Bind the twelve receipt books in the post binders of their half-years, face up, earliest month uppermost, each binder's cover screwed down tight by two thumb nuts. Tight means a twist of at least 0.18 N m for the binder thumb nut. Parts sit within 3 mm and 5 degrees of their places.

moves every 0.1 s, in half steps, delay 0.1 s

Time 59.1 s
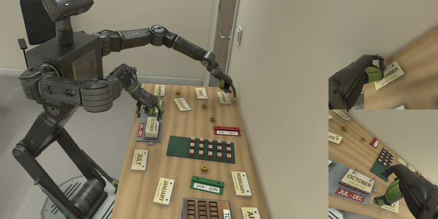C533 R485688516501600497598499481072t515503625i524590626m507590625r490541565l478539558e448624451 L584711612500600500400500499000t532422594i529390621m505459564r490463558l478463555e491642640

R470484377502520500500r500499501l500500501e409498408
R470486381502518502500e402496419
R473486391502516502500e403496433
R478490419502514500500
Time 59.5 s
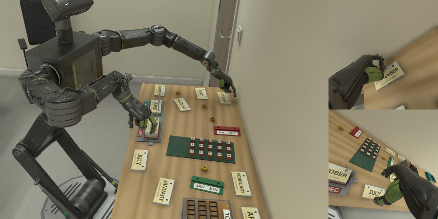C533 R479685491500600499595500468072t515503625i524590626m507590625r490540566l478539559e428624431 L584711612500600500400500499000t532422594i529390621m505459564r490463558l478463555e490642640

R485492449500508500500 L498496500
R493496476500504500500
R498498492
hold
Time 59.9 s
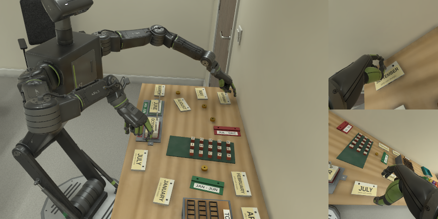C533 R477684481500600500593500463072t515503625i524590626m507590625r490540566l478539559e416624424 L584711612500600500400500499000t532422594i529390621m505459564r490463558l478463555e491642640

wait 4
L496496498
hold
hold
hold
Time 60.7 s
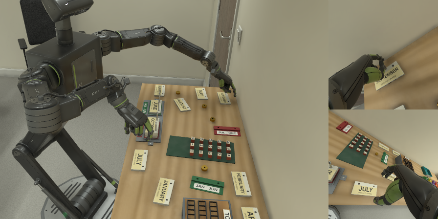C533 R477684481500600500593500463072t515503625i524590626m507590625r490540566l478539559e416624424 L584711612500600500400500499000t532422594i529390621m505459564r490463558l478463555e490642640

Lt500506508i499501500m500501504
Lt497530526i497502502m500501523r500499501
Lt491559532i496503503m500474553r500500502l500500501
Lt486575521i496503503m501441555r500499505l501500502
Lt486562505m501442535r500497507l501499504
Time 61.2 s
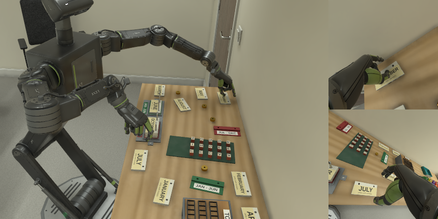C533 R477684481500600500593500463072t515503625i524590626m507590625r490540566l478539559e416624424 L584711612500600500400500499026t527462624i526392623m505451605r490463560l478463555e490642640

Lt490537496
Lm500481499r500498503
Lm500490499
Ll500499501
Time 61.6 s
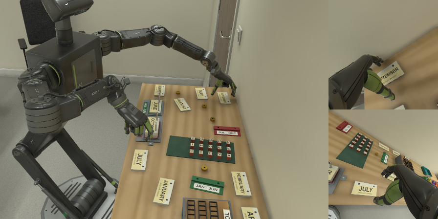C533 R477684481500600500593500463072t515503625i524590626m507590625r490540566l478539559e416624424 L584711612500600500400500499096t515512623i524394624m506397626r490460566l479462559e490642640

L500498498t500490502i500516502m500512500
L508504498500498500500t500483502i500517502m500512500
L512514497500496500500t500485501i500514501m500512500
L508520498i500503500
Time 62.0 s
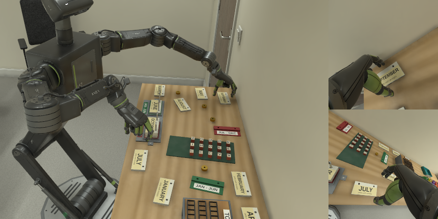C533 R477684481500600500593500463072t515503625i524590626m507590625r490540566l478539559e416624424 L585712612500600500400500499078t515500625i524409626m506405625r490460566l478461560e491643639

L502522498502498500500i500501500m500505500
L500520498t500498500i500502500m500502500
L498512500t500493500i499505500m500504500r500500498l501500498
L496506500t500498500i500499500m500501500r500500499l501500500
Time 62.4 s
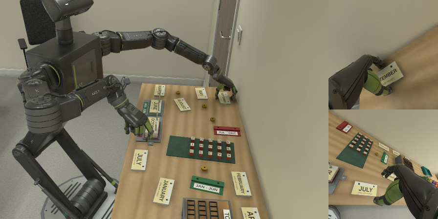C533 R477684481500600500593500463072t515503625i524590626m507590625r490540566l478539559e416624424 L587717612500600500400500497068t515494625i524412626m506411625r490460566l478461560e493645635

Lt500501500i500499500r500501500
Lt500504500r500500501l500500501
Lm501500500
R498498494 Lt500490500i500509500m500511501
R493498478 Lt500489500i500510500m500512501
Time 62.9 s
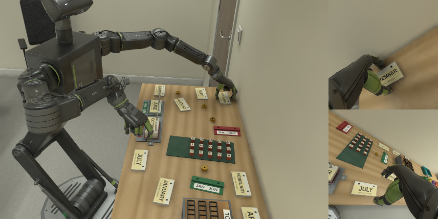C533 R477684481500600500593500463072t515503625i524590626m507590625r490540566l478539559e416624424 L587717612501600500400501497067t515494625i524413626m506412625r490460566l479461560e493646635

R488498457 L494504500500500502500i500511500m500512500
R483498433 Lt500499500i500499500m500501500
R480498427 Lt501494499i499501499m500501499r500500498l500500498
R483498441 Lt501488499i499504499m500503499r500500497
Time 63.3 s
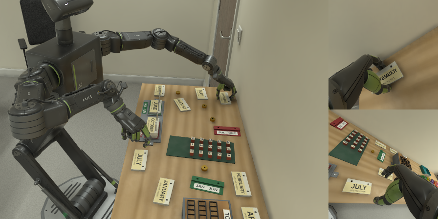C533 R474684470500600500593500463072t515503625i524590626m507590625r490540566l478539559e407627420 L587717612501600500400501497054t515488625i524420626m506419625r490460566l479461560e493646635

R490498464 L496498502t501488499i499506499m500505499r500500497l501500497
L498482502t502486498i500509499m500509499r500500497e500484500
R498498498 L496458500i500510499r500500497l501499497
L494426496t501486498r500500497
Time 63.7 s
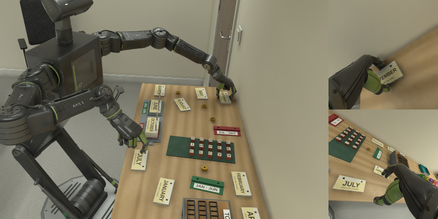C533 R473684464500600500593500463072t515503625i524590626m507590625r490540566l478539559e397629417 L586715612500600500400500497052t515486624i524420625m506420625r490460562l479461556e493645635

L481408487r500500497l500500498
L467402474t500485498i499508499r500500497l500500498
L448416460
L429438443500502500500r500499498l500499498
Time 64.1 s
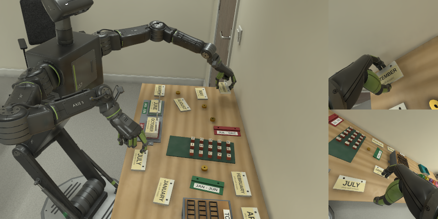C533 R473684464500600500593500463072t515503625i524590626m507590625r490540566l478539559e397629417 L582697608500600500400500497051t515487624i524421625m506420625r490460559l479460553e490637641

L417462432e477480527
L408482424500502502500e483482519
L402494421500502502500t501485498r499499499l500499499
L400498421500502502500
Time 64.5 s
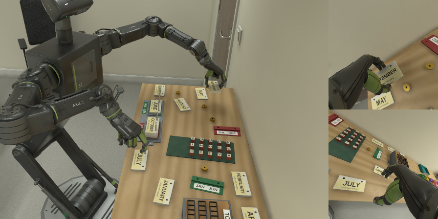C533 R473683464500600500593500463072t515503625i524590626m507590625r490540566l478539559e397629417 L564690594500600500400500498051t515487624i524421625m506420625r491459557l479459552e485632647

L400500421500504502500
L402500421r500499499
L402500421e517492479
L402498421500502502500e524488467
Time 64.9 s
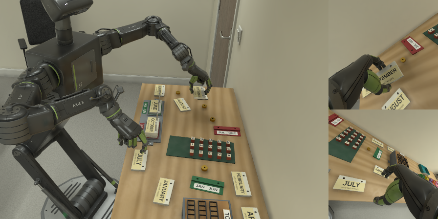C533 R473684464500600500593500463072t515503625i524590626m507590625r490540566l478539559e397629417 L543690577500600500400500500051t515487624i524421625m506420625r490458556l478458551e485632647

L402498421e530486456
L402498421500504500500e534484448
R498498500 L404498423
L404496423500502502500
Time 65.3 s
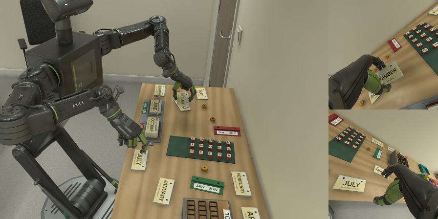C533 R473684464500600500593500463072t515503625i524590626m507590625r490540566l478539559e397629417 L523690560501600500400501502051t515487624i524421625m506420625r490458556l478458551e491629638

L404500425500502502500
L406500424e537490400
L408502428500502502500e529488388
L417502434
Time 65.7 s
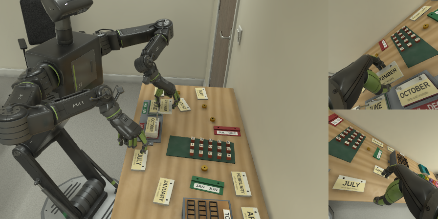C533 R473684464500600500593500463072t515503625i524590626m507590625r490540566l478539559e397629417 L503690543500600500400500503051t515487624i524421625m506420625r490458556l478458551e499628619

L431508447500502500500
L454512466
L475512483
hold
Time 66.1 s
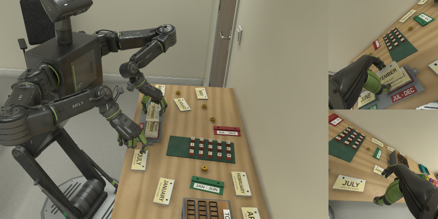C533 R472684464500600500593500463072t515503625i524590626m507590625r490540566l478539559e397629417 L490693533500600501400500504051t515487624i524421625m506420625r490458556l478458551e502628599

L498502502
hold
hold
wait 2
R500498504 L500498504
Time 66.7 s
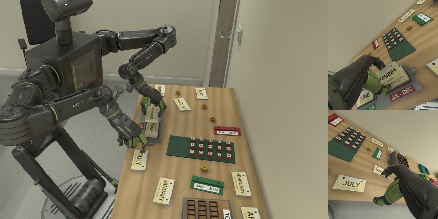C533 R473684464500600500593500463072t515503625i524590626m507590625r490540566l478539559e397629417 L490693533500600500400500504051t515487624i524421625m506420625r490458556l478458551e503629598

L500500506
L500500504
hold
hold
L498504500502502500500
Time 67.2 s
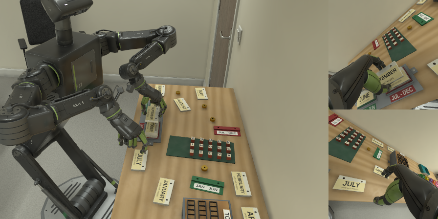C533 R473684464500600500593500463072t515503625i524590626m507590625r490540566l478539559e397629417 L490694533500600500400500504051t515487624i524421625m506420625r490458556l478458551e503629598

L498510498504502500500
L498516498
L498516500
R498498504 L498510502
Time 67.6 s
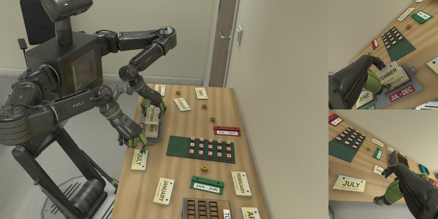C533 R473684464500600500593500463072t515503625i524590626m507590625r490540566l478539559e397629417 L490696532500600502400500505051t515487624i524421625m506420625r490458556l478458551e503630596

hold
hold
hold
L500510502
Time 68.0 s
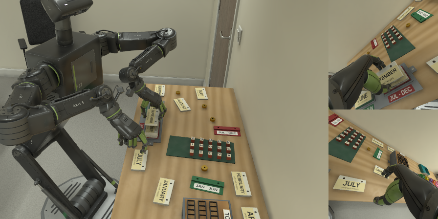C533 R473684464500600500593500463072t515503625i524590626m507590625r490540566l478539559e397629417 L490697532500600502400500505051t515487624i524421625m506420625r490458556l478458551e503631596

L500524502
L498536504e502518494
L498542504e502520492
L498534502
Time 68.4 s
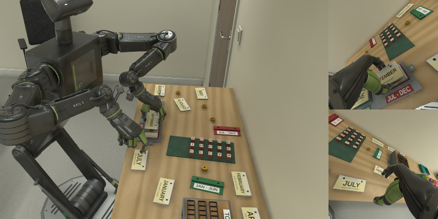C533 R473684464500600500593500463072t515503625i524590626m507590625r490540566l478539559e398629417 L490703532500600502400500505051t515487624i524421625m506420625r490458556l478458551e503634595

L498520502
L498508502
hold
hold
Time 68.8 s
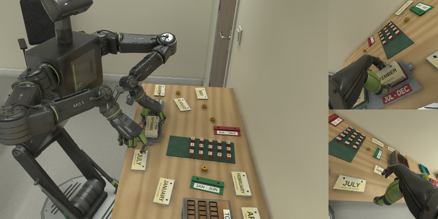C533 R473684464500600500593500463072t515503625i524590626m507590625r490540566l478539559e398629417 L490707532500600502400500505051t515487624i524421625m506420625r490458556l478458551e503637595

hold
Lt501492499i500504500m500504499
L498498502t500499500i500500501m500500501
Lt500502500i500498500m500498500
L498494502t500504500i500496500m500496500
L500482502t500510500i500490499m500489499r500501502l500501501
L502464506t500511500i500489500m500489500r500503503l500501503
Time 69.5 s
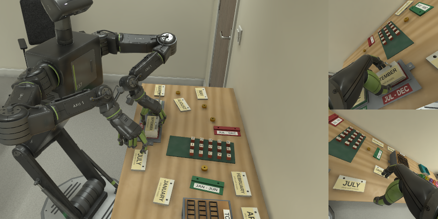C533 R473684464500600500593500463072t515503625i524590626m507590625r490540566l478539559e398629417 L490707532500600502400500505058t515490624i524417625m506417625r490458556l478458551e503637594

L511440523500498500500t500507500r500501506l500501503
L524424543500494500500r500501504l501501505
L541436568500488500500r500500503l500500503e486458591
L556458589498484500500r500500502l500500503e476472615
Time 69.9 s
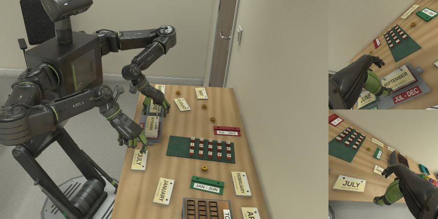C533 R473684464500600500593500463072t515503625i524590626m507590625r490540566l478539559e398629417 L494694538500600502400500502077t515499624i524408625m506407625r490460562l478460556e503630602

L563478605498482500500r500500502
L567492609498480500500r500500502
L567498611500480500500r500500502l500500501
L569500609500480500500r500500502e441512609
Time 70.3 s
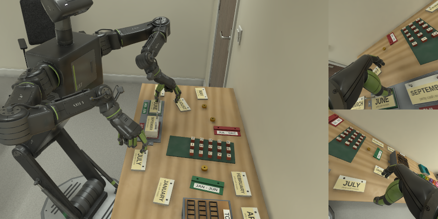C533 R473684464500600500593500463072t515503625i524590626m507590625r490540566l478539559e397629417 L508690560499600501401500488077t515499624i524408625m506407625r490460564l478460558e496628628

Re502492502 L565504605500482500500
L563512599500482498500l501501501
L554532587500484498500
L544552572500486498500
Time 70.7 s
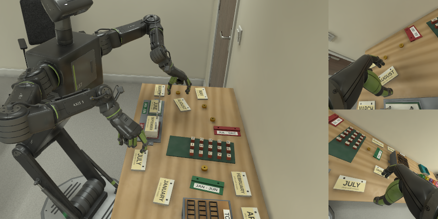C533 R473684464500600500593500463072t515503625i524590626m507590625r490540566l478539559e397628417 L522693582499600500403500475077t515499624i524408625m506407625r490460566l478460559e483631649

L528564547
L515568525500496498500
L505558512
L498542504500498500500
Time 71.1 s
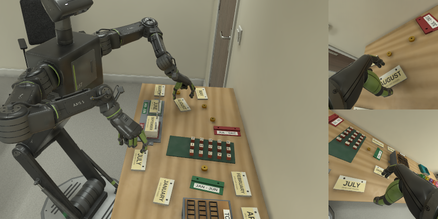C533 R473684464500600500593500463072t515503625i524590626m507590625r490540566l478539559e398628417 L528707591500600500405500470077t515499624i524408625m506407625r490460566l479461559e479637654

L498522500
hold
hold
hold
